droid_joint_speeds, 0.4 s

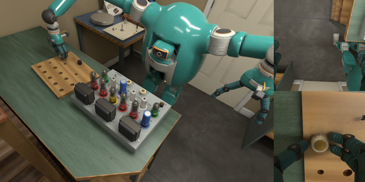R joints 92 98 -102 89 107 -65 -85, 416 -539 37, 0 1 -100, 0 100 1, 36, tips 0 -27 145, 12 26 146, -12 26 146. L joints 101 108 -64 114 -64 104 -56, 342 401 273, 0 0 -100, 0 -100 0, 126, tips 0 75 145, 12 -74 147, -12 -74 147. Torso joints 466. Base. Camera 824 298 650, -59 -35 -73, -61 79 11

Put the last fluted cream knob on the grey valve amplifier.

[-0.01, -0.01, 0.00, 0.00, 0.00, 0.01, 0.00, 0.81, 0.000, 0.012, 0.000, 0.000, -0.011, 0.000, 0.000, -0.013, 0.000, 0.00, 0.00, 0.00, 0.00, 0.00, 0.00, 0.00, 0.00, 0.000, 0.000, 0.000, 0.000, 0.000, 0.000, 0.000, 0.000, 0.000, 0.000, 0.000, 0.000, 0.000]
